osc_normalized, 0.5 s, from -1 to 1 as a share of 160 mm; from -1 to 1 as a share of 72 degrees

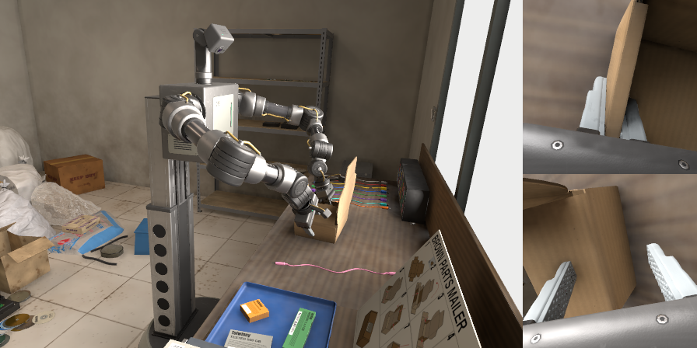R 527 -138 91, 23 65 -72, -11 -72 -68, 74. L 578 142 22, 41 -6 -91, -15 -99 0, 9. Base. Camera 637 -1297 611, -25 93 -29, 96 27 3

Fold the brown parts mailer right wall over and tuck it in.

[0.056, 0.199, -0.064, 0.045, -0.058, -0.055, -0.34, 0.000, 0.000, 0.000, 0.000, 0.000, 0.000, 0.87, 0.000, 0.000, 0.000]
